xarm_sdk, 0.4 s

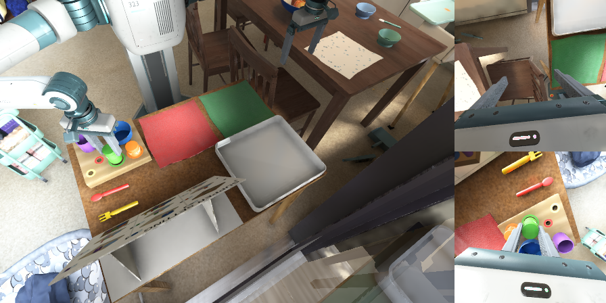R 507 -333 94, 1 0 -100, -57 -82 0, 41. L 512 417 209, 0 0 -100, 0 -100 0, 128. Base. Camera 1026 -227 750, -43 30 -85, 51 86 5
right.set_servo_cartesian([506.9, -332.9, 93.8, -179.7, -0.2, -34.8])
right.set_gripper_position(275)
left.set_servo_cartesian([512.4, 416.7, 209.1, 180.0, 0.1, 0.0])
left.set_gripper_position(850)
base.move(0.0, 0.0, 0.0)

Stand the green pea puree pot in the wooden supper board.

right.set_servo_cartesian([506.6, -332.4, 90.7, -179.7, -0.2, -34.8])
right.set_gripper_position(216)
left.set_servo_cartesian([511.9, 416.6, 209.2, 180.0, 0.1, 0.0])
